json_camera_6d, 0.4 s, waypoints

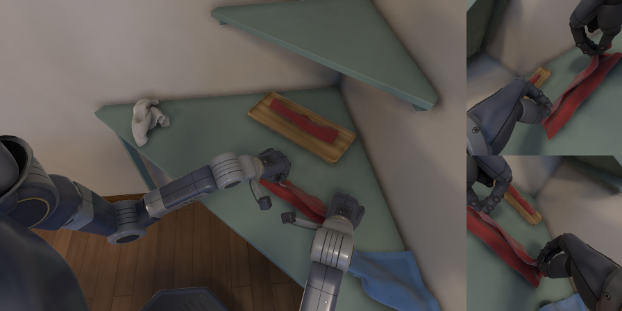R 268 156 755, 22 40 89, 46 -85 27, 0, tips 17 42 124, 24 55 124, 6 51 125, -10 43 56, -22 42 51. L 132 64 828, 22 41 89, -82 57 -6, 0, tips 15 -39 125, 24 -49 125, 6 -49 126, -10 -43 56, -22 -42 51. Base. Camera 776, -5 -59 -81
{"right": {"position": [0.268, 0.156, 0.755], "rotation": [-0.862, -0.350, 0.366, 0.457, -0.848, 0.267], "gripper": 0.000, "thumb": [0.017, 0.042, 0.124], "index": [0.024, 0.055, 0.124], "middle": [0.006, 0.051, 0.125], "ring": [-0.010, 0.043, 0.056], "little": [-0.022, 0.042, 0.051]}, "left": {"position": [0.132, 0.064, 0.828], "rotation": [0.534, 0.712, -0.457, -0.817, 0.574, -0.060], "gripper": 0.000, "thumb": [0.015, -0.039, 0.125], "index": [0.024, -0.049, 0.125], "middle": [0.006, -0.049, 0.126], "ring": [-0.010, -0.043, 0.056], "little": [-0.022, -0.042, 0.051]}, "base": [0.000, 0.000, 0.000]}

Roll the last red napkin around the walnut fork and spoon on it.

{"right": {"position": [0.250, 0.177, 0.750], "rotation": [-0.862, -0.338, 0.378, 0.438, -0.872, 0.220], "gripper": 0.000, "thumb": [0.018, 0.063, 0.115], "index": [0.022, 0.048, 0.121], "middle": [0.006, 0.041, 0.119], "ring": [-0.010, 0.043, 0.056], "little": [-0.022, 0.042, 0.051]}, "left": {"position": [0.115, 0.084, 0.823], "rotation": [0.537, 0.720, -0.440, -0.803, 0.596, -0.006], "gripper": 0.000, "thumb": [0.018, -0.062, 0.115], "index": [0.021, -0.039, 0.121], "middle": [0.005, -0.037, 0.119], "ring": [-0.010, -0.044, 0.056], "little": [-0.021, -0.041, 0.052]}, "base": [0.000, 0.000, 0.000]}
